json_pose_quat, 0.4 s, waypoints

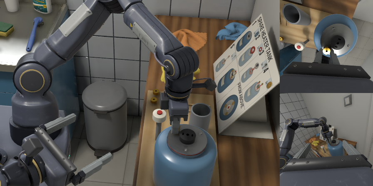R 299 -138 1173, 63 77 -14, 74 -64 -21, 110. L 487 107 983, 0 0 -100, 14 -99 0, 25. Base. Camera 448 -664 1773, -6 75 -66, 100 10 2
{"right": {"position": [0.299, -0.138, 1.173], "rotation": [0.343, -0.713, -0.248, -0.559], "gripper": 0.110}, "left": {"position": [0.487, 0.107, 0.983], "rotation": [0.002, -0.998, -0.068, -0.002], "gripper": 0.025}, "base": [0.000, 0.000, 0.000]}

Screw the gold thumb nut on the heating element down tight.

{"right": {"position": [0.299, -0.137, 1.174], "rotation": [0.343, -0.713, -0.248, -0.560]}, "left": {"position": [0.488, 0.110, 0.982], "rotation": [0.001, -0.961, 0.275, -0.002], "gripper": 0.019}}
